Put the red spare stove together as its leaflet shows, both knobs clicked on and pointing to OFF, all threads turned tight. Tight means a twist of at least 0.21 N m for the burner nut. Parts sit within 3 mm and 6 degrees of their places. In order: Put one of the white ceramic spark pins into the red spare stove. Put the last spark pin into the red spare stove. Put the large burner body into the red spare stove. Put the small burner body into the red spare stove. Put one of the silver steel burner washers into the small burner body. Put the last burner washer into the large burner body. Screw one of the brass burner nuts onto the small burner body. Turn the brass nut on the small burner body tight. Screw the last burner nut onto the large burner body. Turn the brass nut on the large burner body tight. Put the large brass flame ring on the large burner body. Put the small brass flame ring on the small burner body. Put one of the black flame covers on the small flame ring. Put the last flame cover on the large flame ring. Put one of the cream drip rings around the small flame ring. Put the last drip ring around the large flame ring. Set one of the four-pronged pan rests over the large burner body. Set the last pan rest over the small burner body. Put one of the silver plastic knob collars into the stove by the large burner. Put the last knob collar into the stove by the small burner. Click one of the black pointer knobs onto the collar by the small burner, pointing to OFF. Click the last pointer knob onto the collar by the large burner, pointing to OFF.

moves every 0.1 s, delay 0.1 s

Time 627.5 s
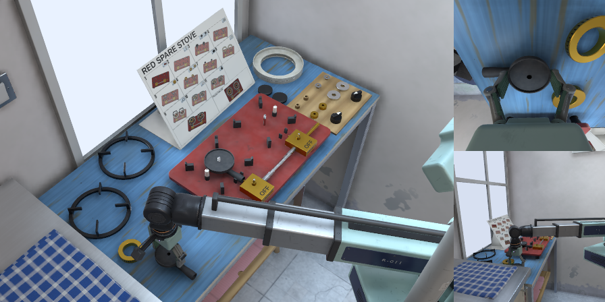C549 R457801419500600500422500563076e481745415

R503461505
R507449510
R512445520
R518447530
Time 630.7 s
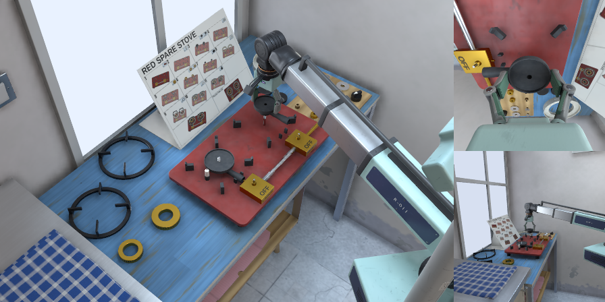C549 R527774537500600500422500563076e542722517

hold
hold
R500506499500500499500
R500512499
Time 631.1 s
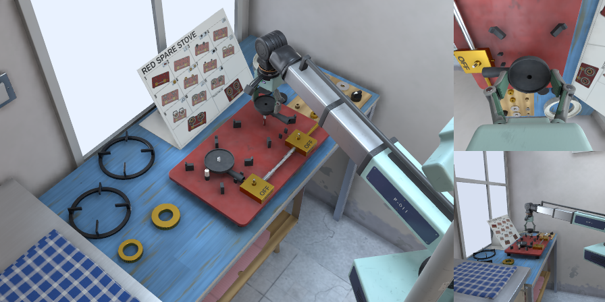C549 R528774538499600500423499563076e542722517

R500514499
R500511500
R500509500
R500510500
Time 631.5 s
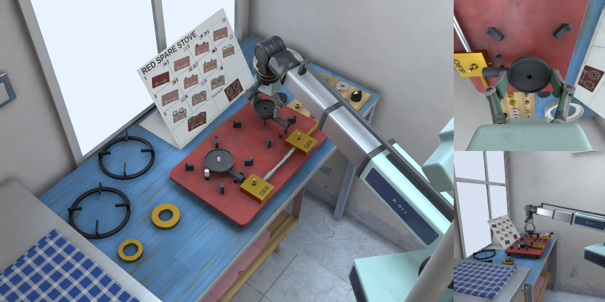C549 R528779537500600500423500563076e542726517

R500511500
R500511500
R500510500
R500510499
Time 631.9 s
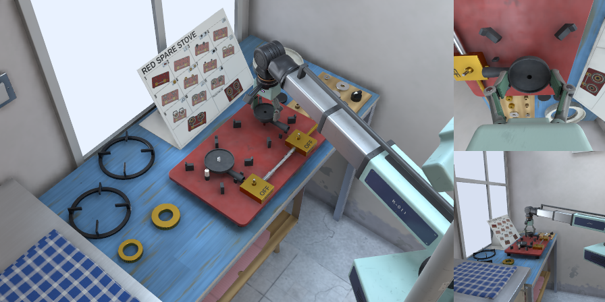C549 R527783537500600500423500563076e542730517

R500510499
R500511500
R500511500
R501510500
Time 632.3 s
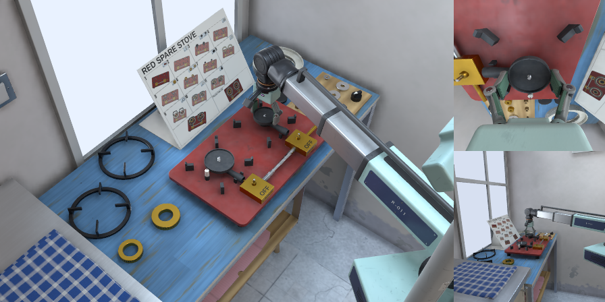C549 R527787537500600500423500563076e542733517

R501506500
R500502500
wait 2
R500501500500500500510
hold
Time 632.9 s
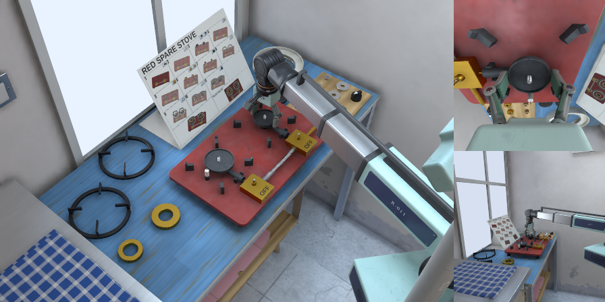C549 R527790537500600500423500563076e542736517

hold
hold
hold
hold
R502489502500501500500
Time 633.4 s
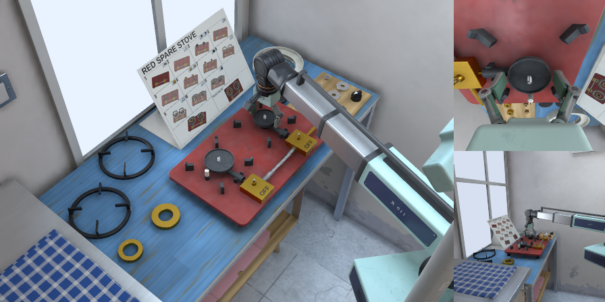C549 R527790537500600500423500563086e542736517

R505479506500504500494
R517475519500513500500
R529479532500522500488
R539486543500530500500
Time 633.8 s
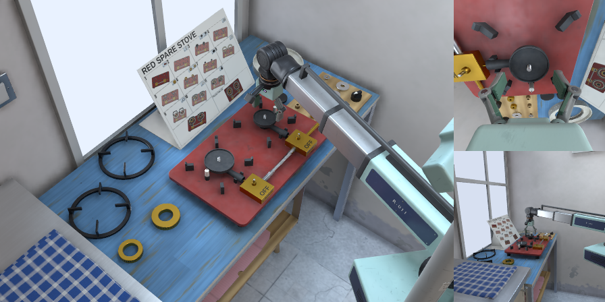C549 R531784541500600500428500570082e544731519

R543491548500533500493
R545495550500534500500
R545497551500535500494
R545499550500535500500
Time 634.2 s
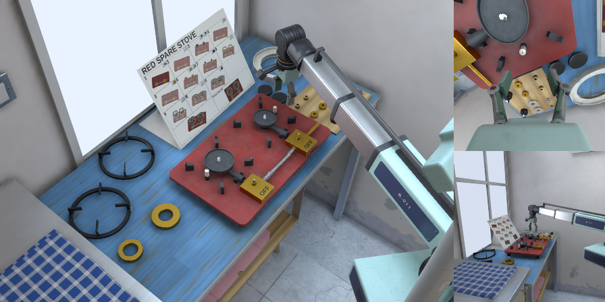C549 R545781557500600500460500592065e556728533

R545500550500535500494
R545500550500535500500
R545500551500535499494
R545501550500535499500
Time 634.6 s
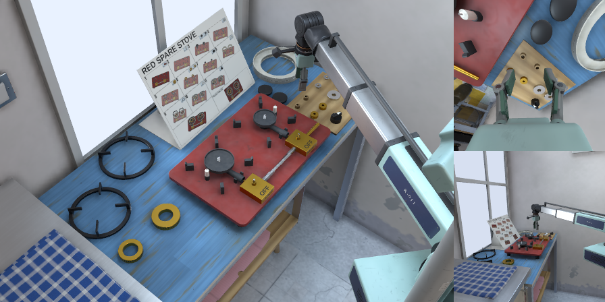C549 R561780574499600500501500600052e569727549

R545502550500534499495
R544505549500534500500
R543508547501533500495
R540515545501531500500
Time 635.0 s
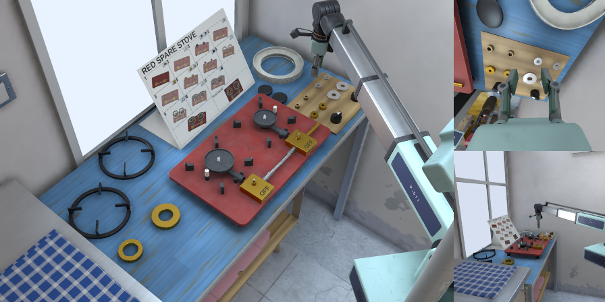C549 R577781591500600499541501591041e582728566

R536520540500528500500
R526525530500520500500
R517525519500513500500
R508518508
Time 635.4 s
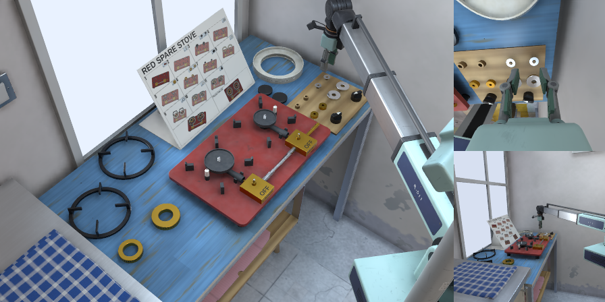C549 R588788604499600499567501574039e593733579

hold
hold
R500500500
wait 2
R500510500
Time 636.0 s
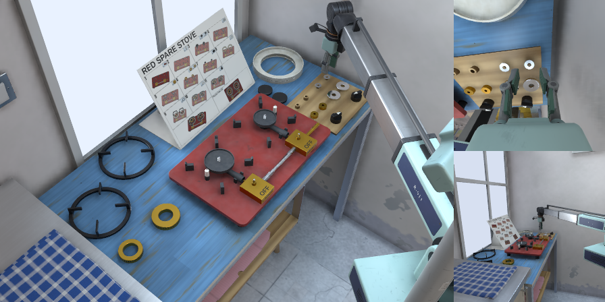C549 R590792605500600500569500572039e595737581

R500520500
R500527500
R500525500
R500517500
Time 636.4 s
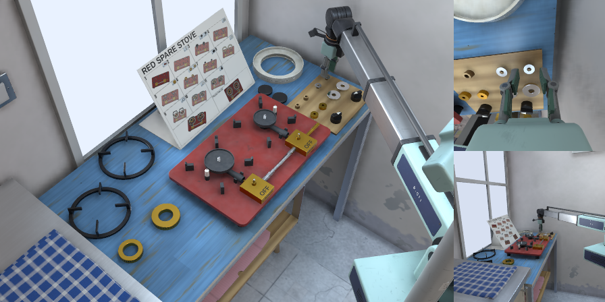C549 R590798605500600500569500572039e595742581

hold
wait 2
R500500500500500500461
hold
hold
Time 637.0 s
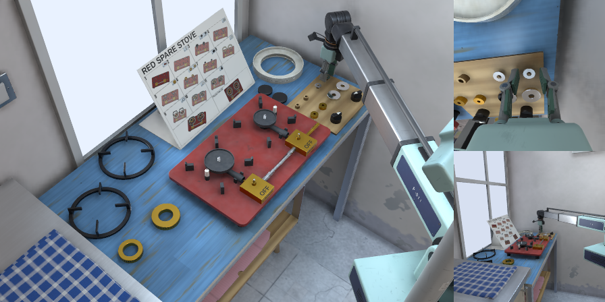C549 R590801605500600500569500572039e595745581

hold
hold
hold
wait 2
R499490500
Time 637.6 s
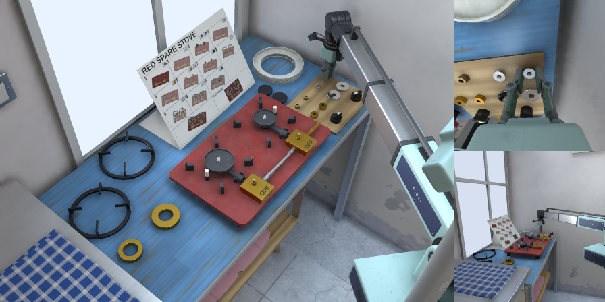C549 R590801605500600500569500572023e595745581

R499478499
R496462496
R492452491
R484448482
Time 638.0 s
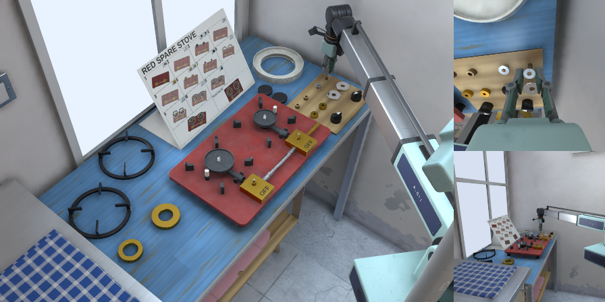C549 R589793605500600500569500572023e595740581

R477450473
R469459465
R463469459
R459479455
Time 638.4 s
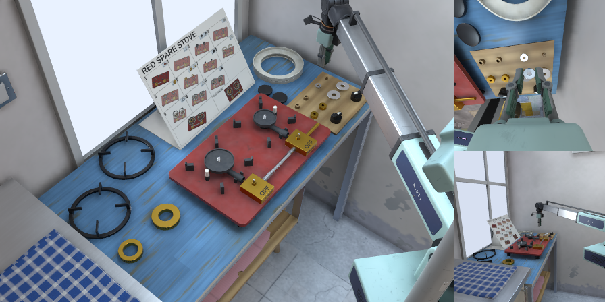C549 R580777596500600500569500572023e588725573

R457487452
R457493451
R456497451
R456499450
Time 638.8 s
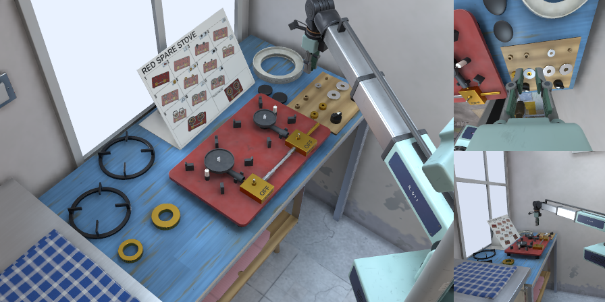C549 R568772581500600500569500572023e576720558

R456500451
R457500451
R457500451
R457501451500500500500
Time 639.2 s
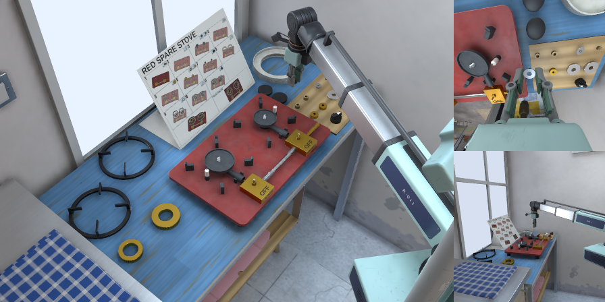C549 R550772563500600500569500572023e563720542

R457501452
R458502454
R461503457
R468506464
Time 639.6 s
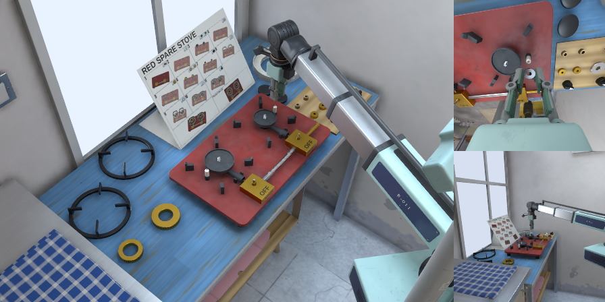C549 R536773546500600500569499572023e550720527

R476507473
R486506484
hold
hold
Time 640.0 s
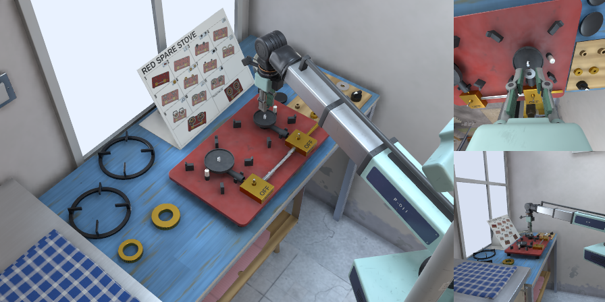C549 R528775537500600500569500572023e542722518

hold
R500509500
R500518500
R500523500
R500521500
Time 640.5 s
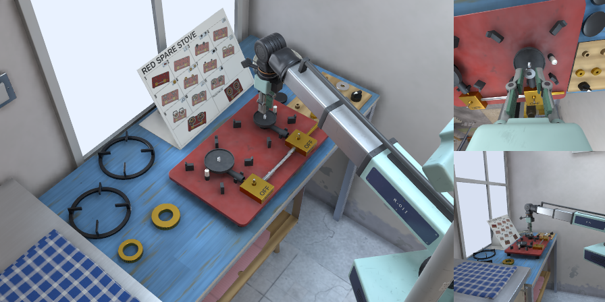C549 R527777537500600500569500572023e542725517

R500516500
R500512500
R500510500
R500510500
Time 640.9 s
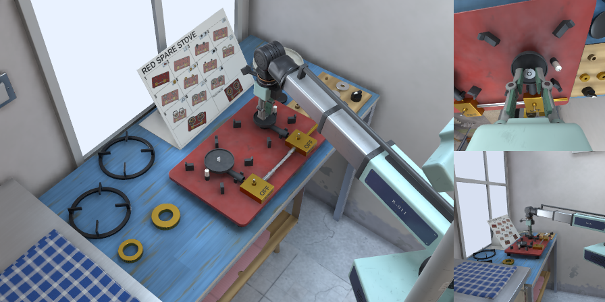C549 R527784537500600500569500572023e542730517

hold
R500504500
hold
hold
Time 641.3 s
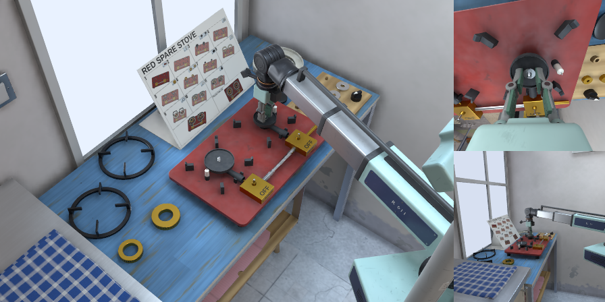C549 R527786537500600500569500572023e542732517

R500500500500500500511
hold
hold
hold
hold
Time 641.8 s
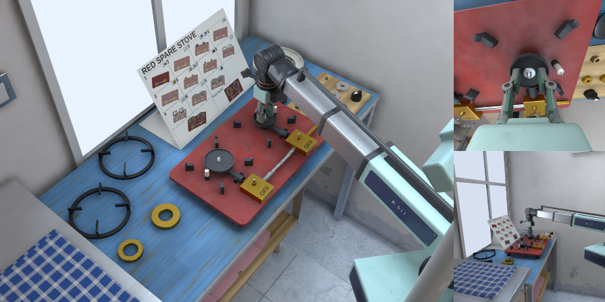C549 R527786537500600500569500572033e542732517

hold
R503490503
R508480508
R520475521
R531477533
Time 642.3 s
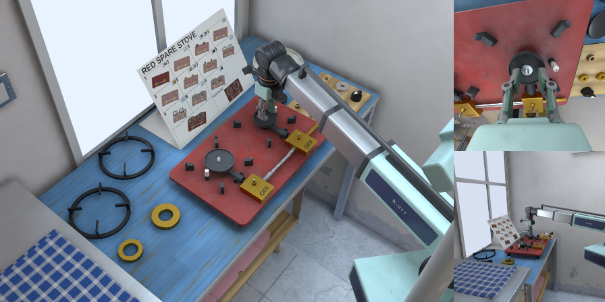C549 R529782539500600500569500572034e543730518

R539484543
R543489548500500500503
R544494549
R545497549
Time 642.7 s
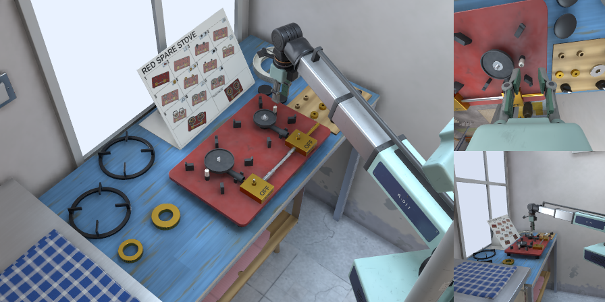C549 R542777553500600500569500572035e553724530

R545499549
R545500549
R544502549
R544505549
